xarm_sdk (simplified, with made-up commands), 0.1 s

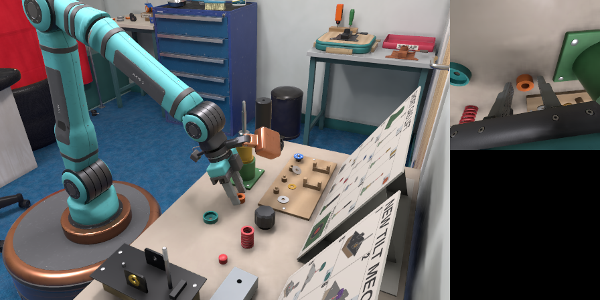R 652 -198 20, 38 -6 -92, 14 99 0, 44. Camera 781 -970 606, -18 85 -50, 98 19 -3
arm.set_servo_cartesian([652.3, -197.8, 19.9, -179.9, 22.7, 171.9])
arm.set_gripper_position(342)

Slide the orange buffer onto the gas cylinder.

arm.set_servo_cartesian([654.0, -198.0, 18.1, -179.8, 22.8, 171.9])
